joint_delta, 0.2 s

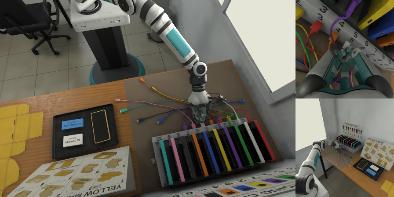R joints -41 71 51 113 -34 19, 791 469 858, 78 0 -63, -19 -95 -24, 0, tips 0 -4 145, 11 -1 149, 3 5 150, -6 10 152, -11 0 152. Torso joints 654. Base. Camera 937 183 1599, -38 6 -92, 20 98 -2

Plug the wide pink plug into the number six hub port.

R501501500486504512500t500498498i490501492m496493494r507488492l514501492 B500500500
